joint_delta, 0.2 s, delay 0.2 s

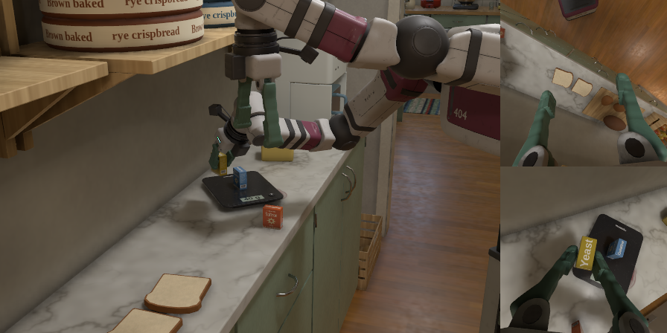R joints 8 42 100 3 -100 -99, 394 -559 1009, 13 -63 -77, -99 -17 -2, 21. L joints 102 -1 20 -158 115 -151, 525 -54 1242, 0 0 -100, 0 100 0, 100. Torso joints 861. Camera 894 753 1505, -38 -86 -34, -91 41 -2

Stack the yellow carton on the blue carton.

R384632530623525625497 L501500498500498499500
